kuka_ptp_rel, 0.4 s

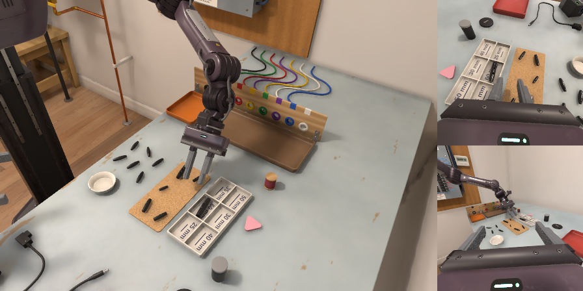R joints -1 78 -48 115 9 38 -134, 395 -146 965, 39 92 -8, 92 -39 1, 110. L joints 45 50 -62 73 -50 15 -149, 566 202 835, 25 -65 -71, -93 -36 0, 30. Torso joints 770. Camera 985 -156 1455, -50 53 -68, 71 71 3

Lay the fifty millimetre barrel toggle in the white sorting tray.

R: PTP_REL {A1 0.16, A2 -0.16, A3 0.02, A4 -0.15, A5 -0.23, A6 -0.01, A7 0.01}
L: PTP_REL {A1 -9.65, A2 11.15, A3 2.54, A4 14.73, A5 6.29, A6 -2.22, A7 4.62}
